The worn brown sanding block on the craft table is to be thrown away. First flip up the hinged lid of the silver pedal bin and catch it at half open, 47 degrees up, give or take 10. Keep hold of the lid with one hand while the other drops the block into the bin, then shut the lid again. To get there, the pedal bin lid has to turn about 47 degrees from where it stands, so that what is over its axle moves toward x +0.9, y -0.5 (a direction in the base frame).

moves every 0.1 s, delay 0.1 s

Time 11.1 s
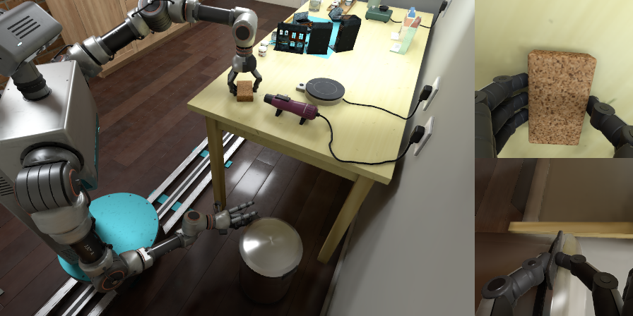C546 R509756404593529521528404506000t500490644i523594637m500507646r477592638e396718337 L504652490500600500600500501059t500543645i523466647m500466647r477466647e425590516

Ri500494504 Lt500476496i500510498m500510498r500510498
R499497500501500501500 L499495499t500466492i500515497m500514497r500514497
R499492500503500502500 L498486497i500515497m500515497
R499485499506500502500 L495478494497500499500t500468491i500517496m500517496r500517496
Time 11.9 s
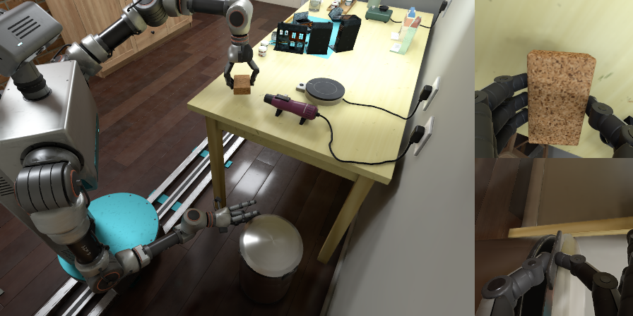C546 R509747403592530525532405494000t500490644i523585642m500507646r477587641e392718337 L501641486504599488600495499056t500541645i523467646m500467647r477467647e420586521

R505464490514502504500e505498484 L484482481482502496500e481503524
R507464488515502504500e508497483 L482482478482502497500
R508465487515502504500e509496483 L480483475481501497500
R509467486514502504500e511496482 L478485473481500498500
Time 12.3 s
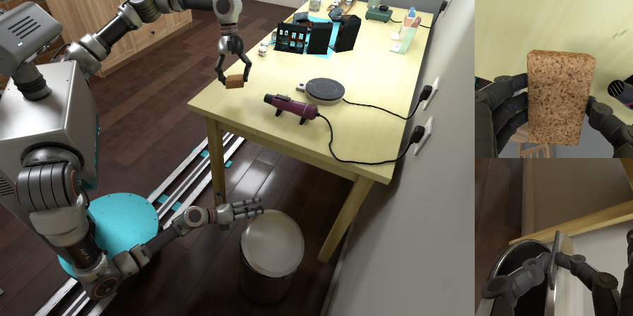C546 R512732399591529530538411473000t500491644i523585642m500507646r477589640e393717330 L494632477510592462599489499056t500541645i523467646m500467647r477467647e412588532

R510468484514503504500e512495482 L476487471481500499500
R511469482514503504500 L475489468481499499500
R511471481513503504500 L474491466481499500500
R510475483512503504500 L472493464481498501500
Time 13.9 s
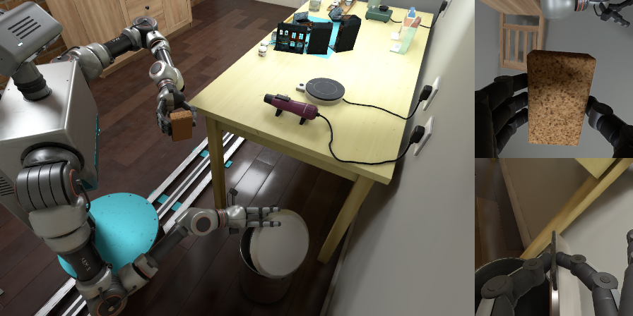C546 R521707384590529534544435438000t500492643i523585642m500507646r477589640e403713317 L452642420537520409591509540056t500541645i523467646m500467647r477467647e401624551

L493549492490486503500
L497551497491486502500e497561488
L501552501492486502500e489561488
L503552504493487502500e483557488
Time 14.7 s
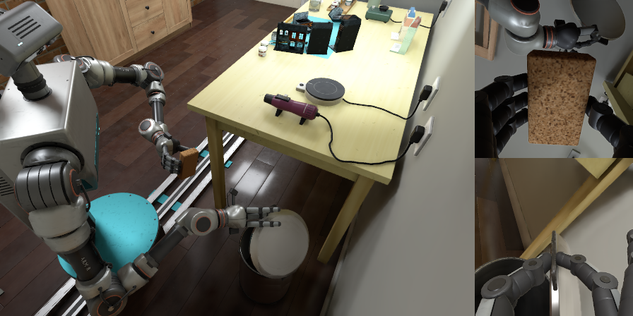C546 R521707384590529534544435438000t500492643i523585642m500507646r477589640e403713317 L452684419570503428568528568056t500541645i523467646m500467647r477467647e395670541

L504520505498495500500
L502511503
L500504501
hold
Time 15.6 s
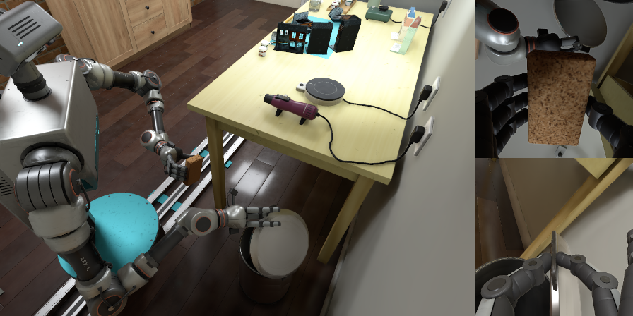C546 R521707384590529534544435438000t500492643i523585642m500507646r477589640e403713317 L455695420576501435562530572056t500541645i523467646m500467647r477467647e392677538

L529524483501496505500e519512475
Rt500524486m500462473 L532526481501495505500e521513471
L533527481501494505500e519513469
L533527481501494505500e518512468
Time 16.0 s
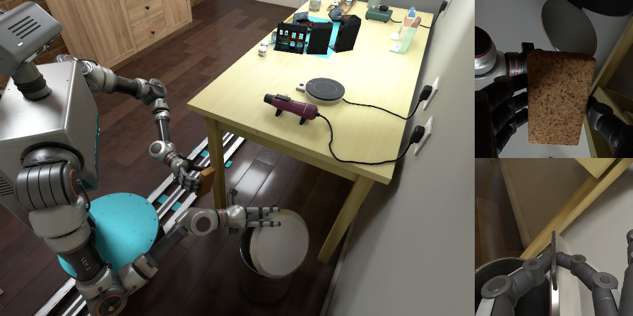C546 R521707384590529534544435438000t500492643i523585642m500507646r477589640e403713317 L468705413579507439556533576056t500541645i523467646m500467647r477467647e400683527

L533527480501495506500
L533527480501495506500
L534527481502494506500
L534526481502494507500
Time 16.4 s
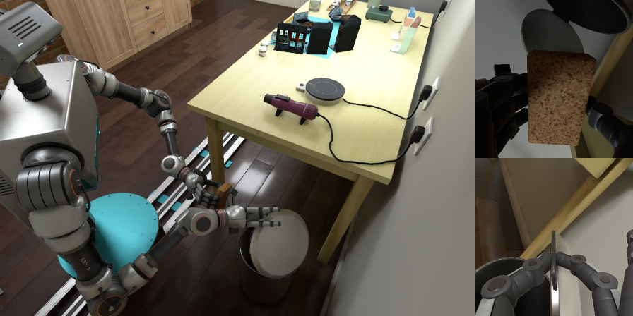C546 R521707384590529534544435438000t500491643i523585642m500507646r477589640e403713317 L483717405583514446547537581056t500541645i523467646m500467647r477467647e407688512

L534526481501494507500e515504461
L534526481501494507500e514503458
L535525480502493507500e513502456
L535524480502493507500e512501453
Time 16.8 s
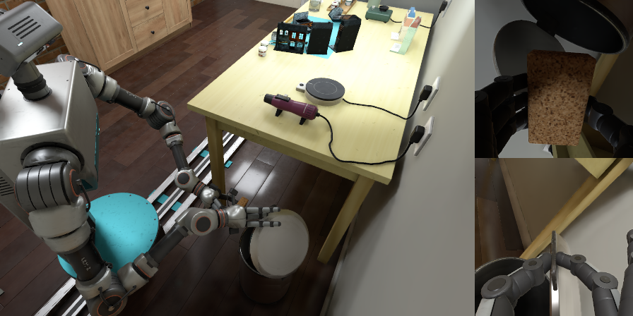C546 R521707384590529534544435438000t500491643i523585642m500507646r477589640e403713317 L498729396586523454536539585056t500541645i523467646m500467647r477467647e413691495

L534522482501493507500e509499452
L529517485501495505500
L524513488
L517509492
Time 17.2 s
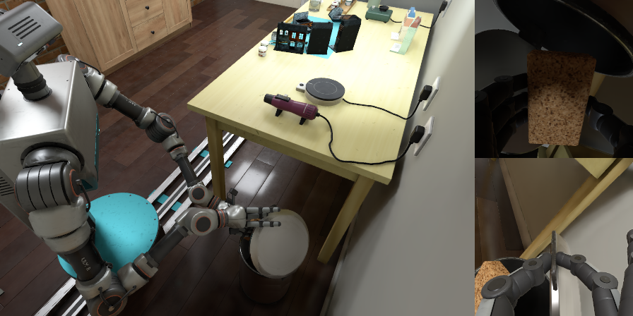C546 R521707384590529534544435438000t500491643i523585642m500507646r477589640e403713317 L513739389587531462524540588056t500541645i523467646m500467647r477467647e417691474

L510505496500500501500
L505502498
hold
hold
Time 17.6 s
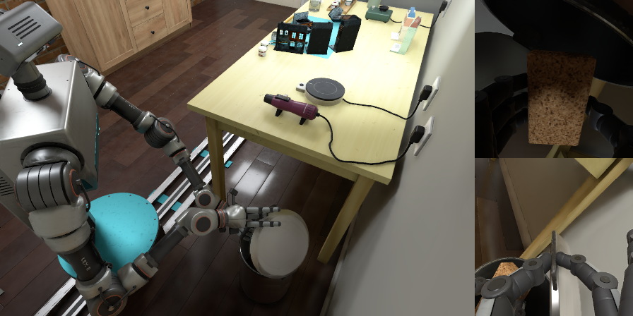C546 R521707384590529534544435438000t500491643i523585642m500507646r477589640e403713317 L518742386587532462523540588056t500541645i523467646m500467647r477467647e418689466

hold
Lt500484498i500509499m500509499r500509499
Lt500501500i500501500m500501500r500501500
Li500499500m500499500r500499500
Lt500501500i500498500m500498500r500498500
Lt500501500i500498500m500498500r500498500
Lt500502500i500497500m500497500r500497500
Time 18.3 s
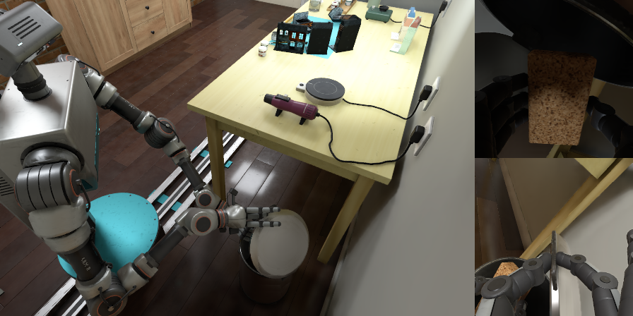C546 R521707384590529534544435438000t500491643i523585642m500507646r477589640e403713317 L518742386587532462523540589060t500543645i523465647m500465647r477465647e418689466

Lt500508500i500490500m500489500r500489500
Lt500509500i500489500m500488500r500488500
Lt500505500i500491500
Lt500501500
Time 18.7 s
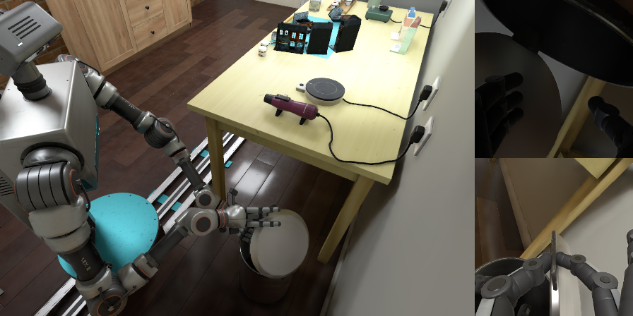C546 R521707384590529534544435438000t500491643i523585642m500507646r477589640e403713317 L518742386587532462523540589077t500550645i523456647m500455647r477455647e418689466

Lt500498500
hold
hold
hold
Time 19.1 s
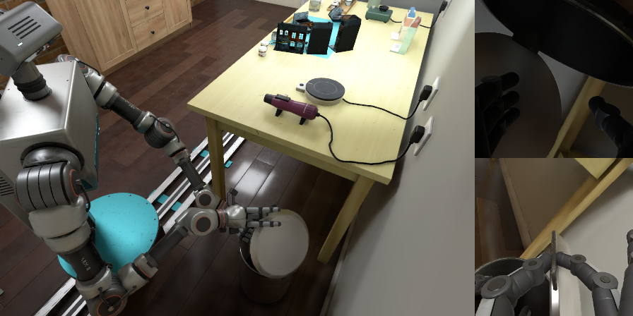C546 R521707384590529534544435438000t500491643i523585642m500507646r477589640e403713317 L518742386587532462523540589079t500549645i523453647m500453647r477453647e418689466

L491495504
L481490509500501499500
L471484515499503497500
L464477518499505495500e492503551
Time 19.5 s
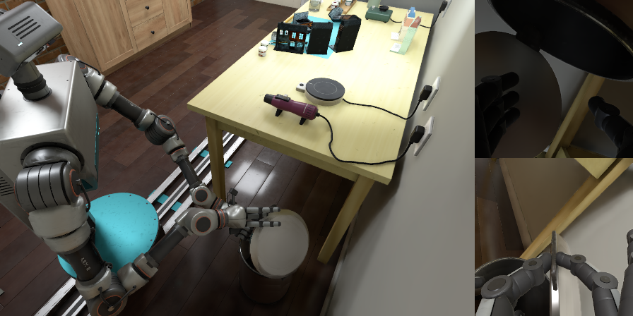C546 R521707384590528534544435438000t500491643i523585642m500507646r477589640e403713317 L512739389587532461525540588078t500549645i523453647m500453647r477453647e417691473

L461473521499506493500e491499553
L460471522498507492500e488497552
L460470522498507491500e486495549
L460470522498507492500
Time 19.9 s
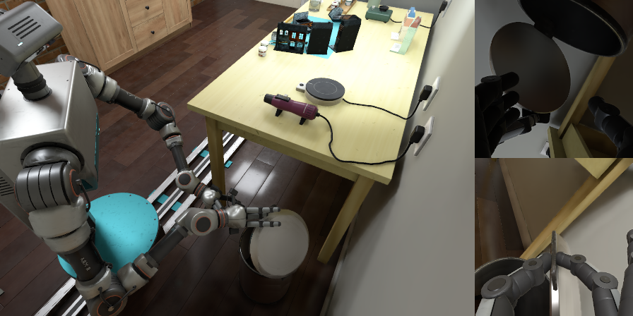C546 R521707384590528534544435438000t500491643i523585642m500507646r477589640e403713317 L495727398585523453536539585078t500549645i523453647m500453647r477453647e413691496

L461469522498507493500
L462468523499507493500
L462469522499507492500e483488540
R499500501 L462469522498506492500e483486537
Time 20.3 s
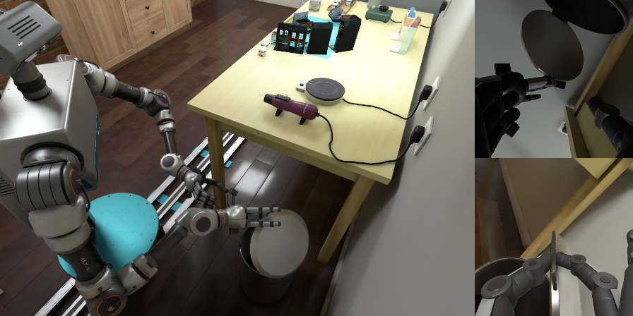C546 R521707384590528534544435438000t500491643i523585642m500507646r477589640e403713317 L478713408582513444548535580078t500549645i523453647m500453647r477453647e405688515

R496504505498499499500 L462469522498506493500
R493509510494499498500 L464470521499506494500
R489517516490498496500 L469474518499505495500
R486525521487497495500e488506514 L475478514499504495500
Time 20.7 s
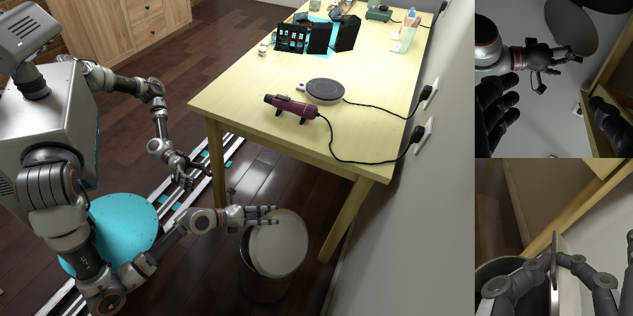C546 R520710387590528533543431442000t500491643i523585642m500508646r477589640e402713318 L461700417578505438558532575078t500549645i523453647m500453647r477453647e397681531

R485532523484497495500 L482484510499503496500
R485536522483496495500 L488490507499503497500
R487538520482496495500
R489539518483497495500e487505521 L499499500
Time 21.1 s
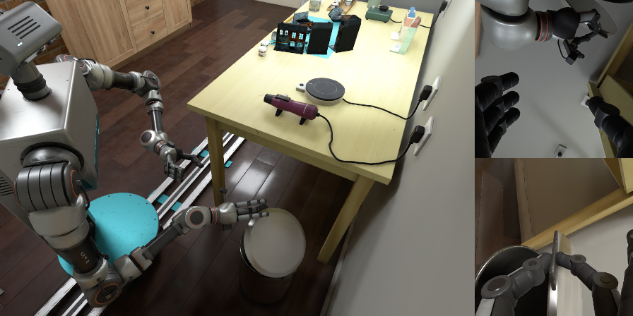C546 R513724396591529531539416463000t500491643i523585642m500508646r477589640e396716326 L454694421575501434562530572078t500549645i523453647m500453647r477453647e391678538

R491541515483498495500e489504521 L500500500500500500500
R492541512483498496500 L500500500
R494539509484498497500
R496535507486499497500
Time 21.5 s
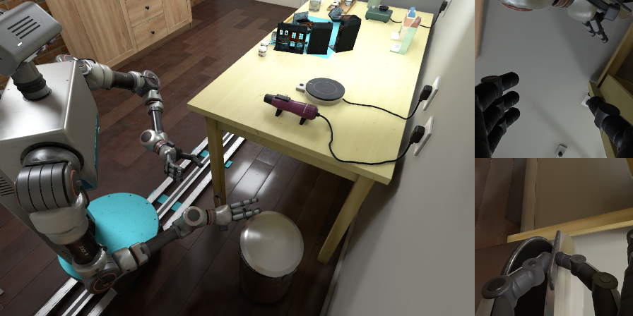C546 R509742402592529526533406488000t500491644i523585642m500507646r477589640e390718336 L454694421575501434563530572078t500549645i523453647m500453647r477453647e391677539

R498527504489499498500
R499520502492499499500
R499513501495500499500
R500508501497500500500
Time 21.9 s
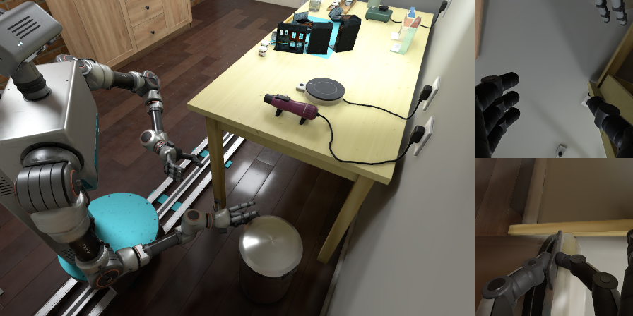C546 R509753404593529522529404502000t500490644i523585642m500507646r477589640e391718339 L454694421575501434563530572078t500549645i523453647m500453647r477453647e391677539

R500505501498500501500
R500504500498500501500
R500503500
R500503500499500500500
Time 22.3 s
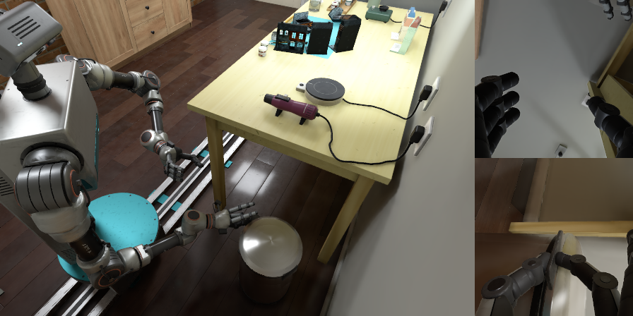C546 R509755404593530521529404505000t500490644i523585642m500507646r477589640e392718340 L454694421575501434563530572078t500549645i523453647m500453647r477453647e391677539

R500503500
R500502500499500500500
R500501500
hold
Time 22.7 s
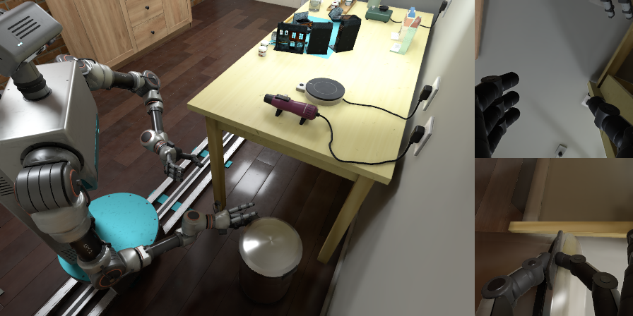C546 R509756404593529521528404506000t500490644i523585642m500507646r477589640e393718339 L454694421575501434563530572078t500549645i523453647m500453647r477453647e391677539

hold
R500501500t500514493m500479489
R499501501t500499500m500499500
R498501501m500501500
R497501502t500499500m500501500
R491499504t500498499m500501499
R483496507t500497500m500501499
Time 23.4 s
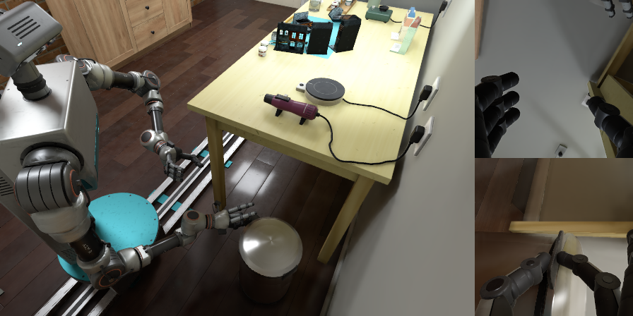C546 R508756404593529521529404506004t500488645i523585642m500511647r477589640e393718340 L454694421575501434563530572078t500549645i523453647m500453647r477453647e391677539

R474490512t500490500i500507495m500509500r500506496
R468484514t500486501i500512491m500514501r500509493
R469482513t500485501i500513490m500515501r500510493
R474484511t500490500i500511492
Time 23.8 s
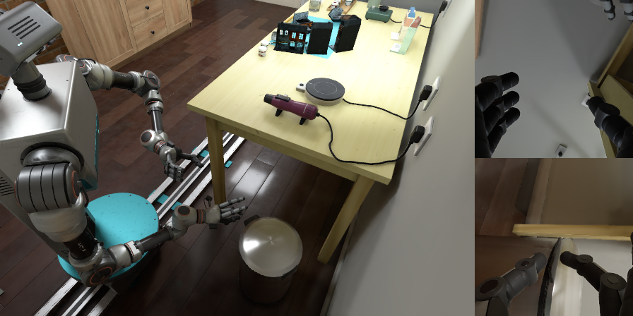C546 R497752409593530521529405507019t500481645i523590639m500517646r477593637e383718342 L454694421575501434563530572078t500549645i523453647m500453647r477453647e391677539

R481488509i500507494m500506500r500506495
R487492506i500504497
R494496503i500501499
Rt500499500i500503497r500502498
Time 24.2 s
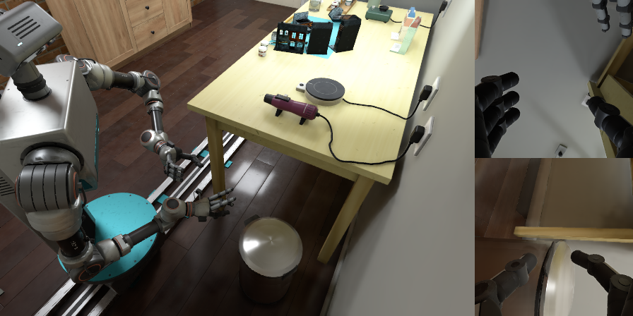C546 R488747413593530521529405507038t500471645i523600631m500527647r477601631e374717344 L454694421575501434563530572078t500549645i523453647m500453647r477453647e391677539

Ri500502498
Ri500503497
Rr500502498
hold
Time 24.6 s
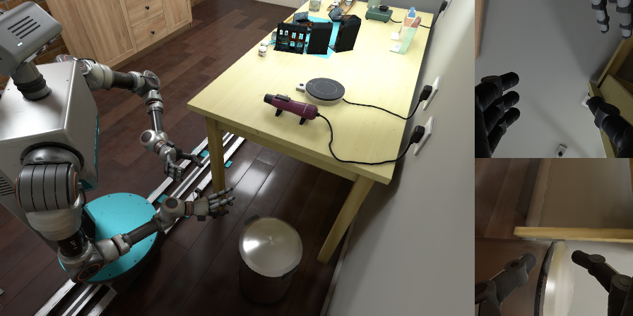C546 R487747413593529521529404506039t500471645i523600631m500528647r477601631e374717344 L454694421575501434563530572078t500549645i523453647m500453647r477453647e391677539

hold
hold
hold
hold
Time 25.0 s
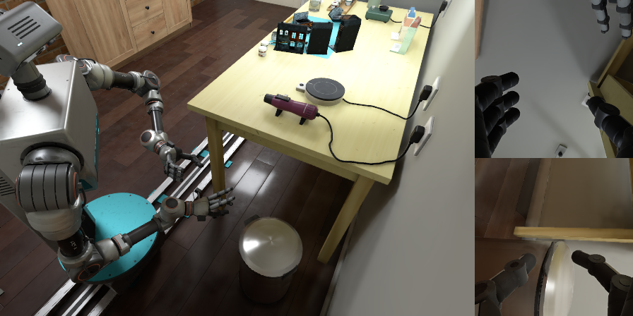C546 R488747413593529521529404506039t500471645i523600631m500528647r477601631e374717344 L454694421575501434563530572078t500549645i523453647m500453647r477453647e391677539

hold
hold
hold
hold
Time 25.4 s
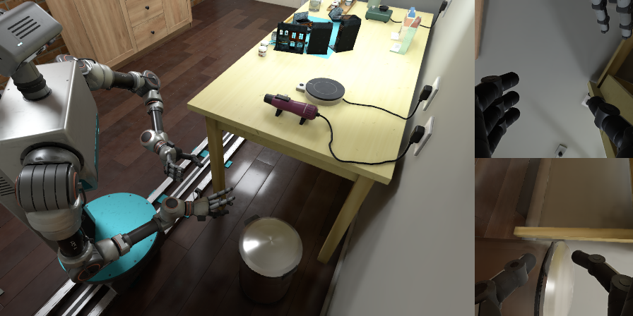C546 R488747413593529521529404506039t500471645i523600631m500528647r477601631e374717344 L454694421575501434563530572078t500549645i523453647m500453647r477453647e391677539

done
